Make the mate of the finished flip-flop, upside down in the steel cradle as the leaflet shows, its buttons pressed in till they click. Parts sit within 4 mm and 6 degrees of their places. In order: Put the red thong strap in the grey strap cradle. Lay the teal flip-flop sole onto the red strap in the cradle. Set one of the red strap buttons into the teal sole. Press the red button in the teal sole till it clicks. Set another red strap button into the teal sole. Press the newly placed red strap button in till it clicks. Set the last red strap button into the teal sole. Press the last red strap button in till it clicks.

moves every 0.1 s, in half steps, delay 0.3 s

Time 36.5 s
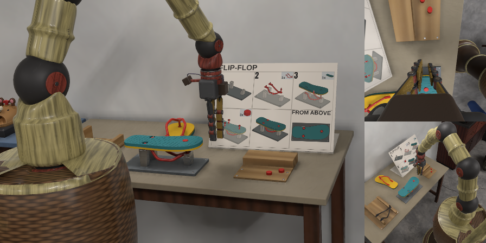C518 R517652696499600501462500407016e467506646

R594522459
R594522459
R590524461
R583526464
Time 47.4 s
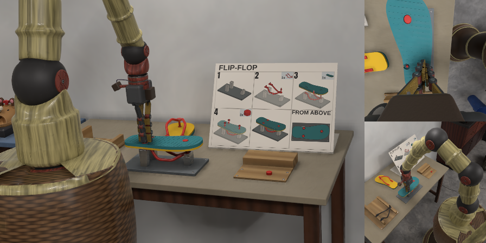C518 R456654710500600500463500407000e435499655

R588484461
R598492461500502500517
R600498464
R598498465499500498516
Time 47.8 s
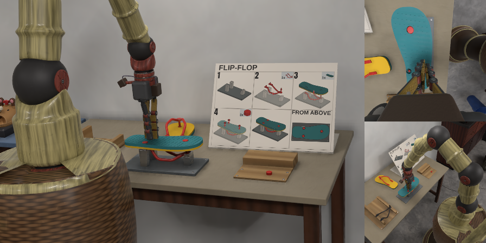C518 R466650706500600501463500407007e441496650

R599496462
R599496462500500497513
R598502461
R596508462
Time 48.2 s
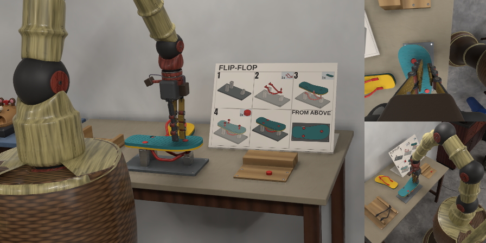C518 R488650699499600500463500407022e452498646

R597514464
R596520465
R594524463
R594526463
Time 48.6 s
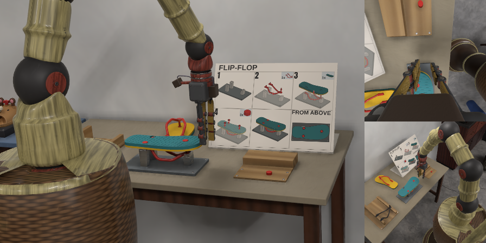C518 R513652689499600501462501407031e464503643

R593526464
R591526466
R585530467
R572534472
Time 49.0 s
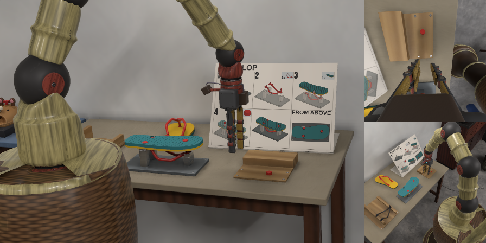C518 R534659682499600501462500407031e477511640

R544534483
R517530493
R500516500
hold
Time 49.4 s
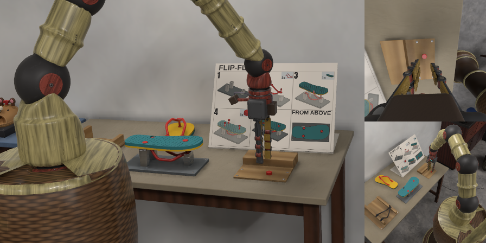C518 R550666676499600501462500407031e488520639

hold
R499498498500500500500
hold
hold
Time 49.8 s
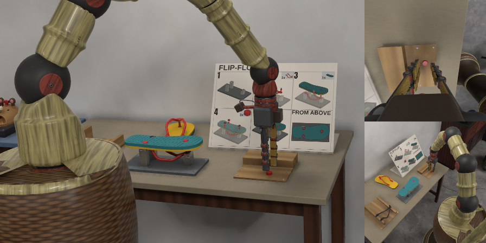C518 R550669676500600500463500407031e488522639

R500506497
R502514496
R502518496
R500514500500500500478
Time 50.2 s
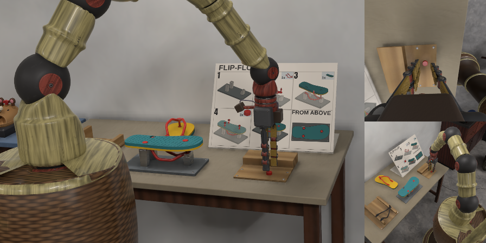C518 R550669676500600500463500407031e489523639

R497506500
R496500498
hold
hold
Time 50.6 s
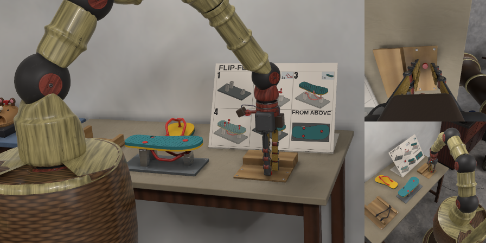C518 R551673676500600500463500407031e490526640

hold
hold
hold
hold
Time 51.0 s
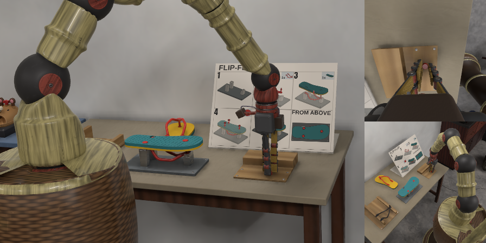C518 R551674676500600500463500407016e490526640

hold
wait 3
R497478500
R493458500
R475440510
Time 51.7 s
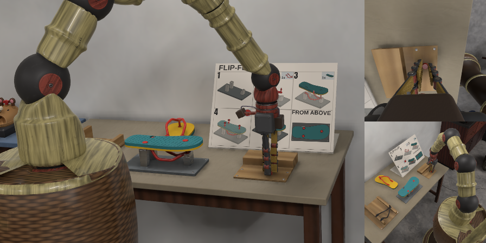C518 R551674676500600500463500407015e490526640

R452436523
R432444535
R417456543
R411462545
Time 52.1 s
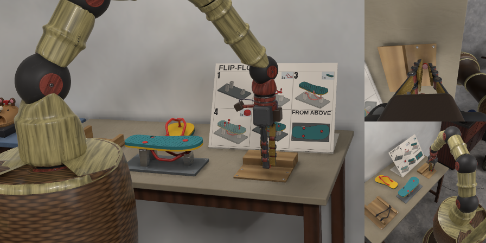C518 R547665678500600500463500407015e484517639

R411464545
R411464545
R410464546
R408468547
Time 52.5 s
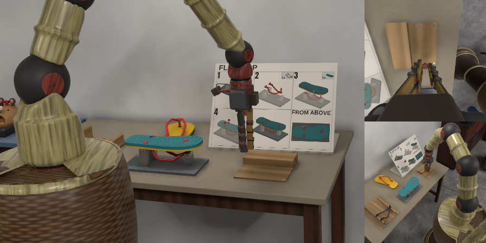C518 R529655687501600500463500407015e472508643

R405476547
R405486547
R407492548
R407498548
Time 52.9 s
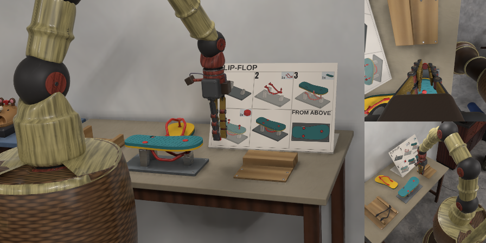C518 R510649698501600500463500407015e459501647

R407500548
R405500547
R405498547
R410498546
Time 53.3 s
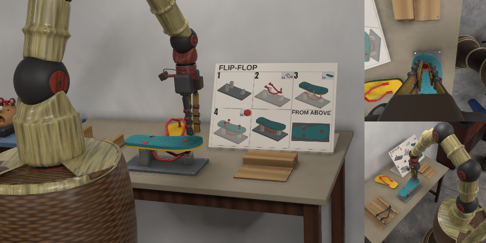C518 R489648709500600500463500407015e449500652

R419498542
R441498531
R461498518
R483498507
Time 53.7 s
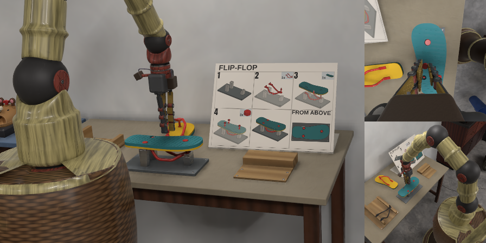C518 R467648720500600500463500407015e440500657

R496498501500500500500
hold
hold
hold
